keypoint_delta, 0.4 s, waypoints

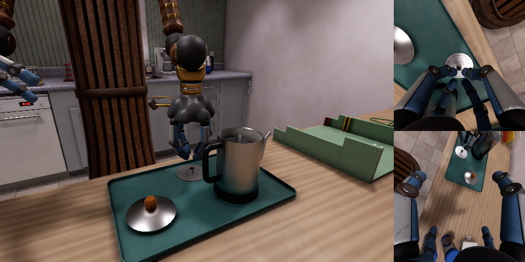R -388 113 381, 61 78 13, 9 10 -99, 195, tips 0 -110 179, 109 0 179, 0 109 179, -109 0 179. L -15 286 562, 0 100 1, -62 0 78, 22, tips 0 20 178, 20 0 178, 0 -21 178, -21 0 178. Camera 363, 0 36 93, 100 0 0

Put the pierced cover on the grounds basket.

R500500500 L500549500496500503503500494t500503500i503500500m500497500r497500500
